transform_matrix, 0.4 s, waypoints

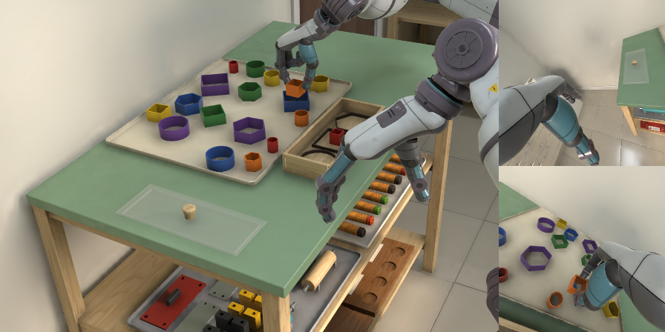R 703 -241 103, 1 0 -100, 93 -37 1, 17, tips 21 31 153, 23 82 155, 9 55 79. L 469 442 256, 0 0 -100, -94 -35 0, 119, tips 22 14 152, 30 -130 154, 6 -130 154. Base. Camera 435 1254 843, 22 -81 -54, -97 -22 -6
right matrix: 0.369 0.929 0.015 0.703 0.929 -0.369 -0.002 -0.241 0.003 0.015 -1.000 0.103; gripper: 0.017; thumb: 0.021 0.031 0.153; index: 0.023 0.082 0.155; middle: 0.009 0.055 0.079
left matrix: 0.349 -0.937 0.000 0.469 -0.937 -0.349 -0.002 0.442 0.002 0.000 -1.000 0.256; gripper: 0.119; thumb: 0.022 0.014 0.152; index: 0.030 -0.130 0.154; middle: 0.006 -0.130 0.154
base: 0.000 0.000 0.000

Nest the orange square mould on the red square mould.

right matrix: 0.331 0.944 0.009 0.602 0.944 -0.331 -0.004 -0.127 -0.001 0.010 -1.000 0.093; gripper: 0.002; thumb: 0.022 0.041 0.151; index: 0.024 0.073 0.153
left matrix: 0.349 -0.937 0.001 0.468 -0.937 -0.349 -0.002 0.442 0.002 0.000 -1.000 0.257
